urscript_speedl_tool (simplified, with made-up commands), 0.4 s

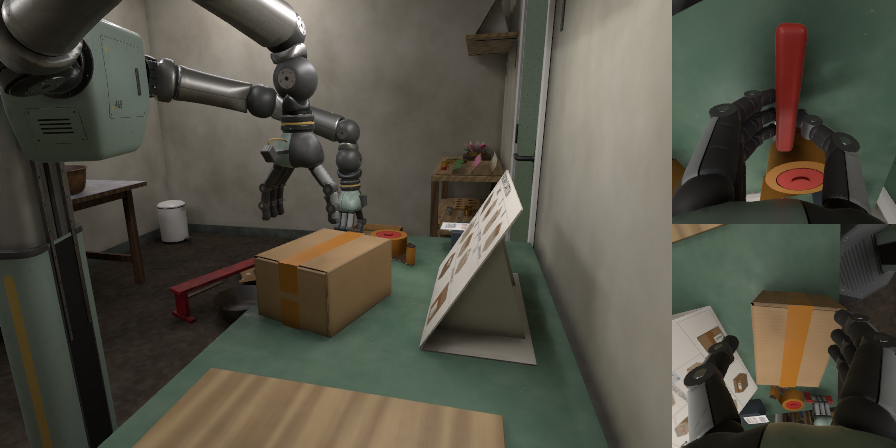R -69 189 792, 0 100 0, -90 0 44, 110, tips 0 -64 145, 23 63 147, 0 63 146, -23 63 147. L 41 389 1279, 3 100 -3, 63 0 78, 16, tips 0 20 145, 23 -15 147, 0 -14 146, -23 -13 145. Base. Camera 427, -1 26 97, 100 3 0

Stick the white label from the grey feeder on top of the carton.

right: speedl(in_tool([0.000, 0.000, 0.000, 0.00, 0.00, 0.00]), a=5)
right: rq_move(35)
right: set_thumb([0.000, 0.000, 0.000])
right: set_index([0.000, 0.000, 0.000])
right: set_middle([0.000, 0.000, 0.000])
right: set_ring([0.000, 0.000, 0.000])
left: speedl(in_tool([0.000, 0.002, 0.001, -0.01, 0.01, 0.02]), a=5)
left: rq_move(248)
left: set_thumb([0.000, 0.066, 0.030])
left: set_index([0.000, -0.035, 0.010])
left: set_middle([0.000, -0.038, 0.013])
left: set_ring([0.000, -0.030, 0.010])
set_base([0.000, 0.000, 0.000])
